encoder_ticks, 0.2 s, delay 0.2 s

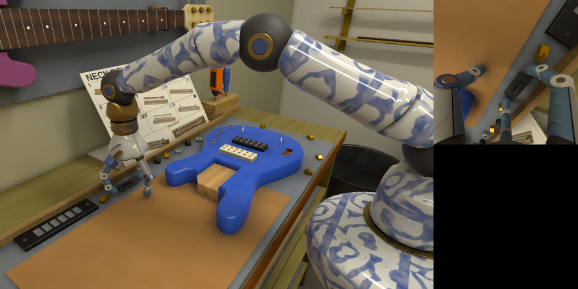R joints -15 59 1 57 0 65 18, 643 165 30, -3 0 -100, 100 -4 -3, 80, tips 0 -48 147, 42 24 147, -41 25 147. Torso joints 591. Base. Camera 139 558 459, 49 -75 -45, -83 -56 3
1875,2722,2056,2699,2047,2792,2251,80,0,-48,147,42,24,147,-41,25,147,591,0,0,2048

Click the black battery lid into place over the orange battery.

1875,2710,2056,2693,2047,2809,2251,80,0,-49,147,42,25,147,-41,25,147,591,0,0,2048
